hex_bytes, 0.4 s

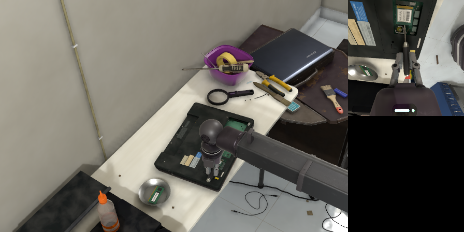R 36 1237 956, 0 100 0, 95 0 -32, 13. Camera 1292, -5 71 70, 100 7 0

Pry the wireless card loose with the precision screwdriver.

7BF806803800800800FFF
